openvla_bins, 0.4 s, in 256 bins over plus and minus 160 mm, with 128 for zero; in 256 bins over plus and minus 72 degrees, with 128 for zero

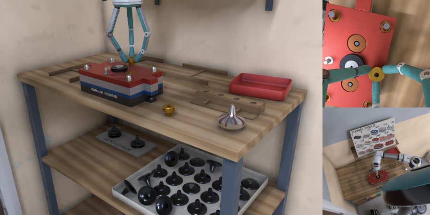R -87 -144 897, 2 92 39, 85 -22 48, 22, tips 0 -17 199, 15 10 199, -15 8 199. Base. Camera 311, -2 -92 -39

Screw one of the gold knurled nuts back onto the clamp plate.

128 128 128 129 202 159 11 128 128 128 128 128 128 128 128 128 128 128 128
